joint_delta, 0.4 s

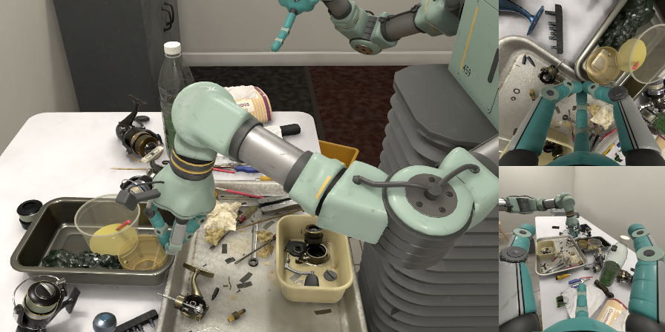R joints 31 51 -2 124 -91 63 -104, 465 -179 309, 43 90 -7, 81 -42 -41, 142, tips 0 -82 147, 71 41 147, -71 41 147. L joints 79 39 -67 77 -145 108 -25, 648 286 102, 27 -2 -96, 88 -40 26, 1, tips 0 9 146, 7 -3 146, -7 -4 146. Torso joints 246. Camera 525 812 625, 0 -81 -59, -100 0 0

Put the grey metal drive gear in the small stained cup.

R501500500500500500500500 L503444492424492411714499t500489494i489508493m510509493
